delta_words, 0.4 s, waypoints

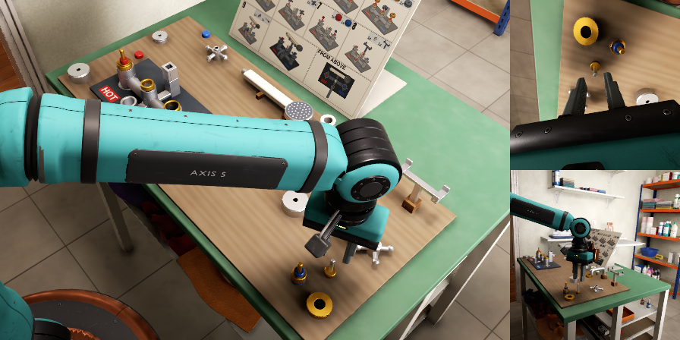R 134 700 404, 0 100 1, -93 0 38, 28. Camera 790, 1 78 63, 100 -1 0

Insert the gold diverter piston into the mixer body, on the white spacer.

R down 42 tipaway 0
